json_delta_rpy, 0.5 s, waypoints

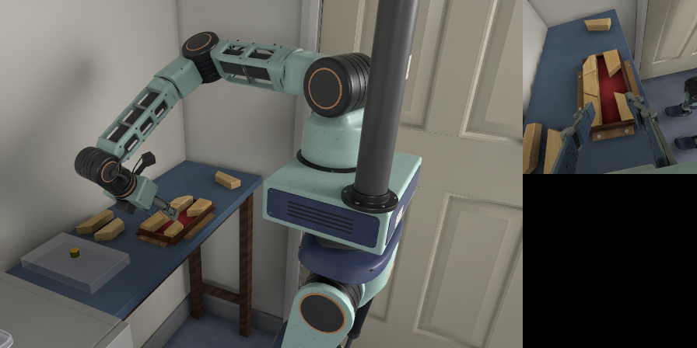R 467 47 81, 10 -67 -73, -99 -15 0, 59. Base. Camera -212 723 625, 44 -79 -42, -87 -50 2

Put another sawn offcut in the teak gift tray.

{"arm": {"position": {"x": 113.9, "y": 65.7, "z": 9.2}, "rotation": {"roll": -0.8, "pitch": 0.1, "yaw": 1.5}, "grip": 0.47}}
